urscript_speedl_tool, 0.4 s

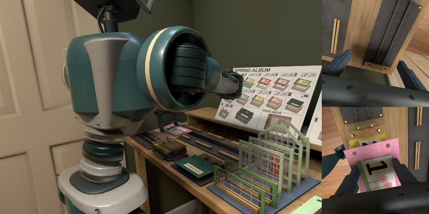R 17 284 916, 6 100 7, 83 -9 55, 71. L -77 284 1160, -7 100 -6, -80 -9 -59, 99. Base. Camera 409, -2 20 98, 100 7 0

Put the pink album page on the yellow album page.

speedl(in_tool([0.032, -0.021, 0.078, 0.18, -0.05, 0.08]), a=5) # right
rq_move(114) # right
speedl(in_tool([-0.158, 0.063, 0.135, 0.17, -0.02, 0.19]), a=5) # left
rq_move(1) # left
set_base([0.000, 0.000, 0.000])
